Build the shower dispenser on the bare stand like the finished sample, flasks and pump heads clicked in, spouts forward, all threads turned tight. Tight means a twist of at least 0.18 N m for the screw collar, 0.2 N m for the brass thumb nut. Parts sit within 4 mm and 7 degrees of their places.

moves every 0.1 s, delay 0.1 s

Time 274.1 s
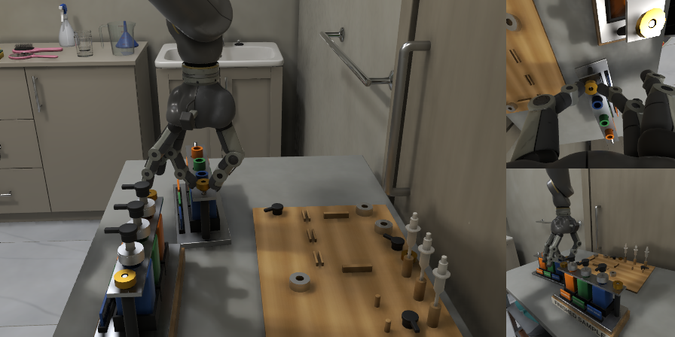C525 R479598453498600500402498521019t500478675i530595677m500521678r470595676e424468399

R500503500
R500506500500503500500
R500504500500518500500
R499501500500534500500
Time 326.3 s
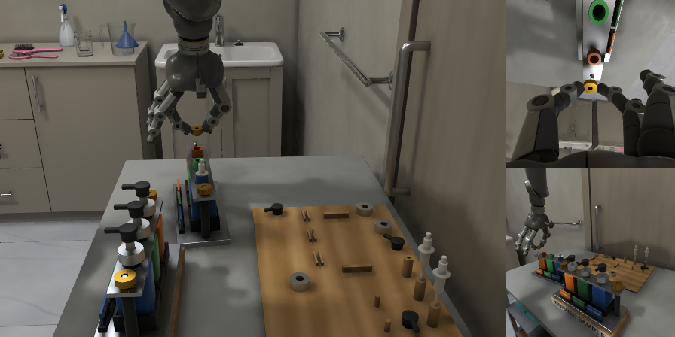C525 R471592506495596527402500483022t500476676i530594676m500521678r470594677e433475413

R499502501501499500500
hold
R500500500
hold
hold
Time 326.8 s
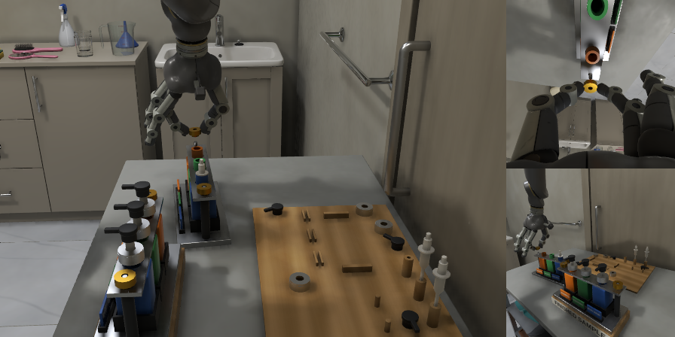C525 R470593507495596527402500482022t500476676i530594676m500521678r470594676e433476414

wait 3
R500504500499500501500
R500508500499500502500
R501509501
R501507500
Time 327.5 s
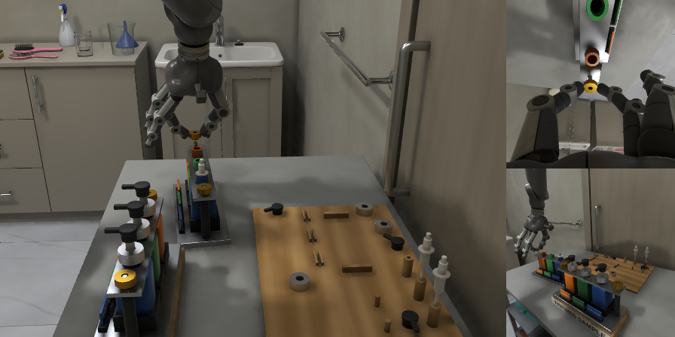C525 R470596507493596527402498482022t500476676i530595676m500521678r470594676e435477414

R500505499
R499503499
hold
R500500500
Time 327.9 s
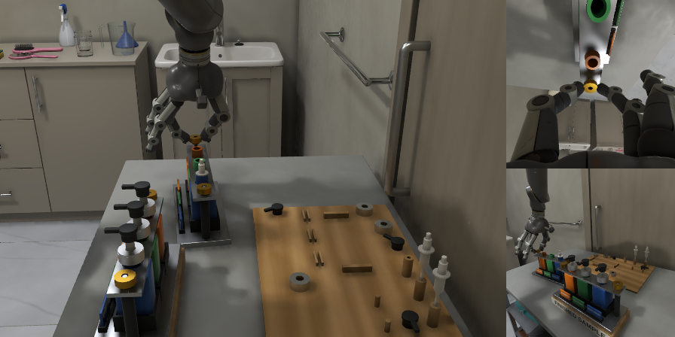C525 R470598507493596527402498482022t500476676i530594676m500521678r470594676e436478415

hold
hold
R500503500
R499505500499503500500
R498504500499518500500e484484518
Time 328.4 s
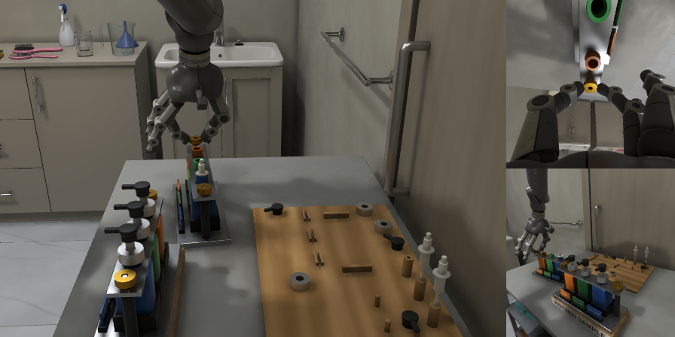C525 R470599507494596526402498483022t500476676i530594676m500521678r470594676e436479415

R498501500500533500500e469470530
R498499500500539500500t500507498m500488496
R499500500500540500500t500508497m500486495
R499500500500540500500t500511496m500484494
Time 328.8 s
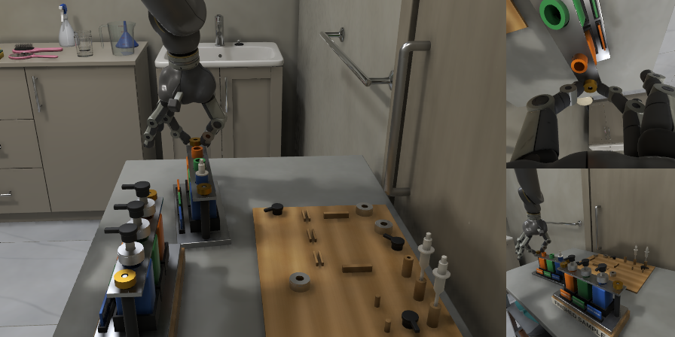C525 R470599507506596526405498531022t500476676i530594676m500521678r470594676e426469425

R498499501500538499500t500512496m500481493
R498499501500537499500t500513496m500479492
R499499501500533500500m500480492
R500499501499519500500
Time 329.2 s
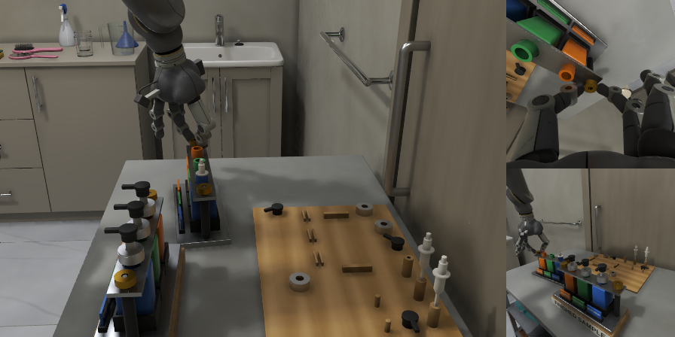C525 R470599507520596519437497578020t500477675i530594676m500520678r470594676e414463438

R500499500
hold
R500499500500500500500
Rt500509497m500486495
Rt500503499m500496499
